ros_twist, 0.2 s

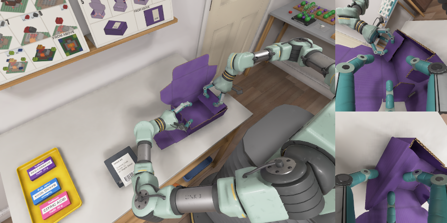R 473 -90 859, 5 34 -94, 5 94 34, 53, tips 0 -39 141, 29 18 133, -27 15 132. L 475 95 902, 1 -97 -24, -87 11 -48, 77, tips 0 45 146, 43 -25 146, -37 -26 146. Base. Camera 115 497 1624, 46 -37 -80, -60 -80 2

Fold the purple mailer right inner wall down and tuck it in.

right_twist: {linear: {x: 0.002, y: -0.008, z: -0.056}, angular: {x: -0.61, y: 0.03, z: 0.00}}
right_gripper: {position: 0.038}
right_thumb: {thumb_x: 0.000, thumb_y: 0.036, thumb_z: -0.024}
right_index: {index_x: -0.031, index_y: -0.018, index_z: -0.016}
right_middle: {middle_x: 0.032, middle_y: -0.015, middle_z: -0.013}
left_twist: {linear: {x: 0.001, y: 0.002, z: -0.001}, angular: {x: 0.00, y: 0.00, z: 0.00}}
left_gripper: {position: 0.083}
left_thumb: {thumb_x: 0.000, thumb_y: 0.000, thumb_z: 0.000}
left_index: {index_x: 0.000, index_y: 0.000, index_z: 0.000}
left_middle: {middle_x: 0.000, middle_y: 0.000, middle_z: 0.000}
cmd_vel: {linear: {x: 0.000, y: 0.000}, angular: {z: 0.00}}
